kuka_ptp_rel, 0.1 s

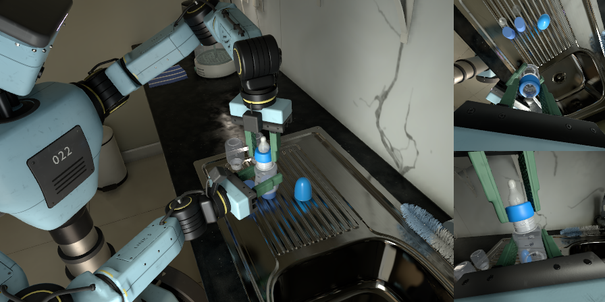R joints 77 10 -96 95 -29 -26 107, 485 204 1017, 49 87 0, 87 -49 0, 45. L joints 122 36 -112 90 115 -88 136, 479 199 1078, 1 -1 -100, 100 -5 1, 41. Torso joints 244. Camera 744 -359 1536, -44 68 -58, 88 46 -12

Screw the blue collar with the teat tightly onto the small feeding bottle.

R: GRIP(35.0)
L: PTP_REL {A1 -0.06, A2 -0.41, A3 -0.34, A4 -0.33, A5 0.00, A6 0.09, A7 2.61}
L: GRIP(31.8)
